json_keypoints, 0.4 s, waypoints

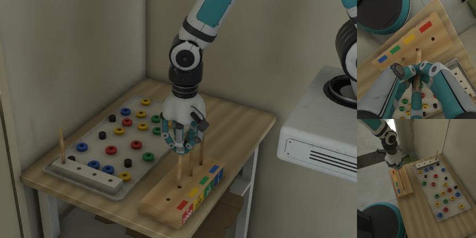R 410 141 167, 0 0 -100, 100 -4 0, 4, tips 0 -8 147, 10 -3 147, 7 9 147, -6 8 147, -8 -2 149. Base. Camera -53 1099 915, 38 -76 -53, -89 -46 3
{"arm": {"points": [410.0, 140.9, 286.5, 398.1, 141.4, 166.5, 422.3, 140.4, 166.5], "thumb": [0.0, -8.4, 146.6], "index": [10.1, -3.3, 146.7], "middle": [6.9, 9.5, 147.1], "ring": [-5.7, 8.4, 147.2], "little": [-8.0, -1.7, 149.0]}, "base": [0.0, 0.0, 0.000]}

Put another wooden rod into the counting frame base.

{"arm": {"points": [404.6, 136.7, 286.2, 387.6, 137.5, 166.2, 422.2, 136.0, 166.2], "thumb": [1.0, 10.5, 133.7], "index": [-13.0, 5.7, 129.7], "middle": [-10.1, -13.6, 127.1], "ring": [11.2, -14.6, 126.2], "little": [25.9, 4.3, 123.0]}, "base": [-0.1, 0.2, 0.000]}
